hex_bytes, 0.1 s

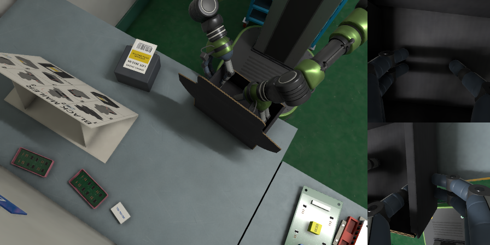R 123 978 490, 0 88 -48, -77 30 56, 19, tips 0 -23 145, 12 12 143, -12 13 144. L 218 990 357, -12 97 -20, -78 3 62, 58, tips 0 39 145, 12 -37 147, -12 -37 146. Base. Camera 1812, 1 95 32, 100 -1 0

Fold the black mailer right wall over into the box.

8027F980A73D80F7F7F8C80080D7F38007EF7FA8007F37F980080080080080080079E800800800800800800800800800800800800
